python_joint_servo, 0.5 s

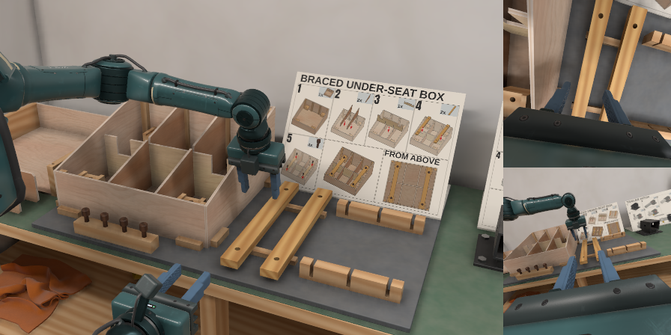R joints 18 52 -62 125 -75 -10 -65, 385 -29 181, 58 82 0, 82 -58 0, 40. L joints 74 44 -81 77 65 -85 89, 572 330 125, 15 20 -97, 82 -57 0, 60. Torso joints 500. Base. Camera 331 -756 723, 18 88 -44, 98 -20 1
right.servo_j([0.316, 0.900, -1.079, 2.179, -1.317, -0.182, -1.135])
right.gripper.move(0.040)
left.servo_j([1.291, 0.768, -1.406, 1.338, 1.128, -1.482, 1.545])
left.gripper.move(0.060)
torso.move(0.500)
base.move(0.000, 0.000, 0.000)

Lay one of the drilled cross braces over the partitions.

right.servo_j([0.320, 0.901, -1.081, 2.180, -1.311, -0.184, -1.139])
left.servo_j([1.195, 0.722, -1.457, 1.244, 1.085, -1.335, 1.553])
